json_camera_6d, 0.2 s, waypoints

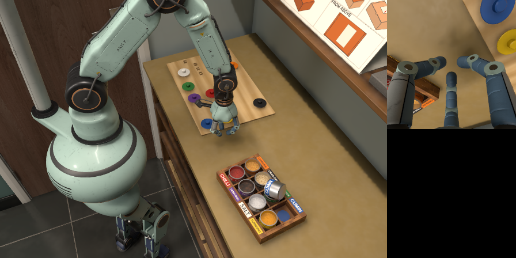R 108 6 1331, 4 66 75, 74 -53 43, 21, tips 0 -18 146, 16 9 145, -16 9 145. Base. Camera 1090, -4 -66 -75
{"arm": {"position": [0.108, 0.006, 1.331], "rotation": [-0.676, -0.533, 0.508, 0.735, -0.526, 0.427], "gripper": 0.021, "thumb": [0.000, -0.018, 0.146], "index": [0.016, 0.009, 0.145], "middle": [-0.016, 0.009, 0.145]}, "base": [0.000, 0.000, 0.000]}

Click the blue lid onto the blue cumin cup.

{"arm": {"position": [0.082, -0.024, 1.364], "rotation": [-0.778, -0.455, 0.434, 0.627, -0.598, 0.499], "gripper": 0.022, "thumb": [0.000, -0.020, 0.147], "index": [0.017, 0.010, 0.146], "middle": [-0.017, 0.010, 0.146]}, "base": [0.000, 0.000, 0.001]}
